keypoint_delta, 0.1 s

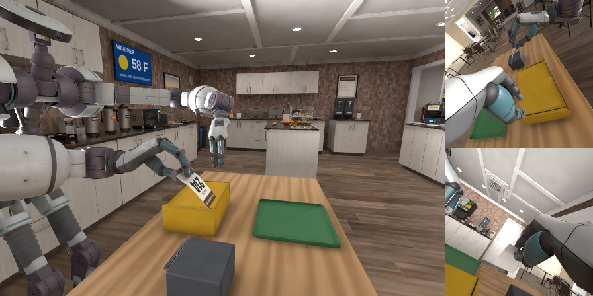R -101 174 563, 83 53 -19, 51 -85 -13, 0, tips 22 51 152, 29 67 154, 5 68 154. L -23 208 826, 0 100 0, -4 0 100, 20, tips 21 -38 153, 30 -78 154, 6 -78 154. Base. Camera 379, 0 19 98, 100 0 0

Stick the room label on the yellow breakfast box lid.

R496501558500500501500500502t501507497i500494498m500498499 L500500500499499504500499495t500500500i500499500m500500500 B500500500
